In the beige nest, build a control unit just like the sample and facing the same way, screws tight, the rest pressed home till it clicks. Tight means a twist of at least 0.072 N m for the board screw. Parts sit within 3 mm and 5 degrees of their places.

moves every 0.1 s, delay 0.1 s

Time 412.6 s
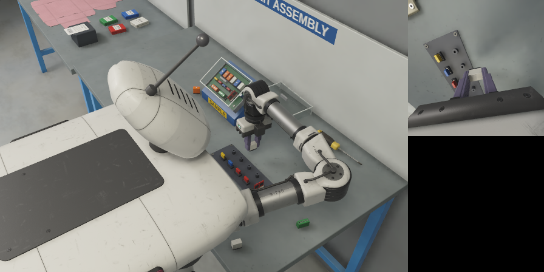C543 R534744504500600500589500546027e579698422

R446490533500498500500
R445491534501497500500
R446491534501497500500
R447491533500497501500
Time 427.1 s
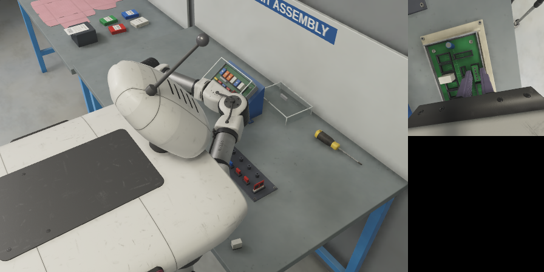C543 R456747532514597478416499446019e519694488

R512476492503532501500e521482487
R520481488504542501500e534482480
R526487484504547501505e542483474
R529493482504548500500
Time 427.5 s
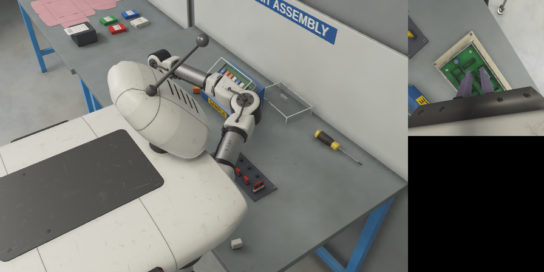C543 R463738528502598479400500492019e528687483

R531497482504549499500
R531499483503549499497e542497466
R532500483503549498500e540508468
R532500483503549497500e536505466
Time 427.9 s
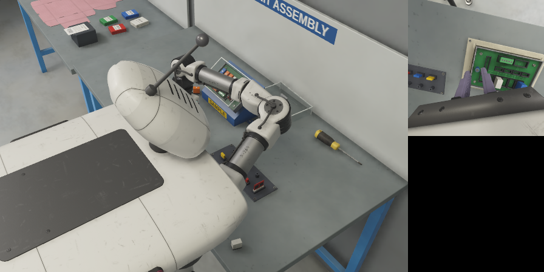C543 R476737521490599487420500560023e547682469

R532500483502549497500e532502465
R533500482502549497500e527500465
R534501482501549496500e524502467
R534502482500549496500e520500468
